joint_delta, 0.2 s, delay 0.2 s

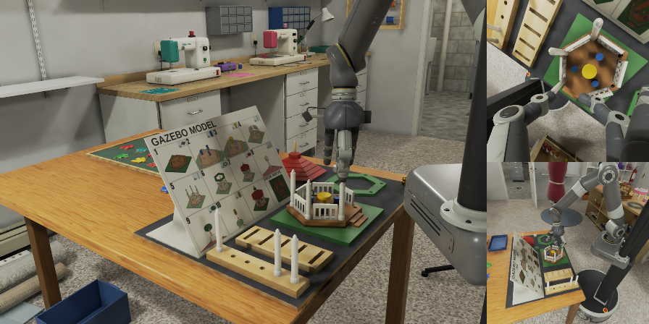R joints -49 24 -23 119 6 60 3, 400 229 154, -22 4 -97, 96 -14 -23, 41, tips 0 -34 174, 30 125 157, 0 31 178, -30 124 157. Torso joints 696. Base. Camera -574 468 527, 94 1 -33, -1 -100 -4

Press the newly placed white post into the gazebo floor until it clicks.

R477487493523496456537498t500502505i500500500m500499500r500500500 T498
